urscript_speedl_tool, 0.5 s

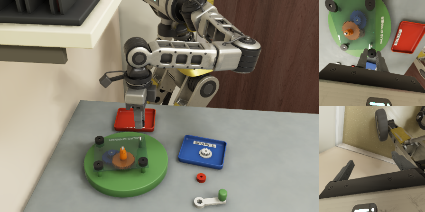R -88 1073 1535, 0 100 0, 45 0 -89, 110. L -52 568 731, 0 100 0, 14 0 99, 24. Base. Camera 1532, 0 58 82, 100 0 0

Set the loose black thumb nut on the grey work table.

speedl(in_tool([0.000, 0.000, 0.000, 0.00, 0.00, 0.00]), a=5) # right
rq_move(0) # right
speedl(in_tool([-0.013, 0.011, -0.002, 0.00, 0.00, 0.24]), a=5) # left
rq_move(255) # left
set_base([0.000, 0.000, 0.000])
